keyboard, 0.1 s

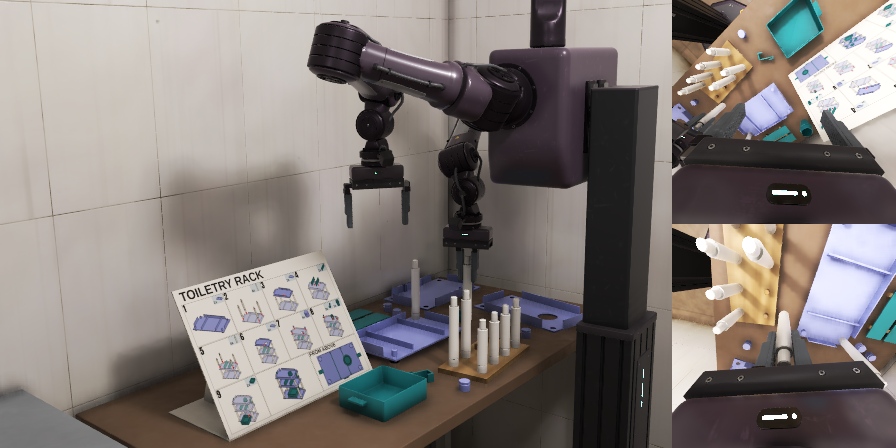R 304 507 1795, 0 100 0, -91 0 40, 21. L 81 333 1633, 1 100 0, -99 1 -12, 110. Base. Camera 685, -1 20 98, 100 3 0

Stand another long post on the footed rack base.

R> a6 w22 e1 x21
